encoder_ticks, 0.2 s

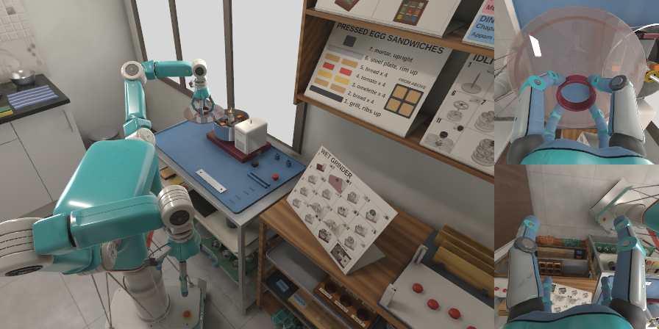R joints 12 147 8 108 -31 87 110, 315 -366 336, 0 0 -100, 0 100 0, 126, tips 0 -73 123, 72 0 123, 0 72 123, -72 0 123. L joints 40 131 -40 100 -54 87 78, 289 582 255, 1 -1 -100, 10 99 -1, 51, tips 0 30 122, 30 0 122, 0 -34 123, -34 0 122. Torso joints 359. Base. Camera 443 -835 1035, 4 78 -63, 100 -5 0
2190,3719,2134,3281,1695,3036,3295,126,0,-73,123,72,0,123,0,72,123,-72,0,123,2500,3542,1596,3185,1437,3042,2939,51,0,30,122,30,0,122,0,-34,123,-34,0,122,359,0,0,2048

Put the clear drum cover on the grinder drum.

2189,3719,2134,3280,1696,3037,3295,126,0,-73,123,72,0,123,0,72,123,-72,0,123,2427,3416,1781,3029,1348,3181,2945,36,0,3,109,-5,0,103,0,6,101,6,0,101,359,0,0,2048
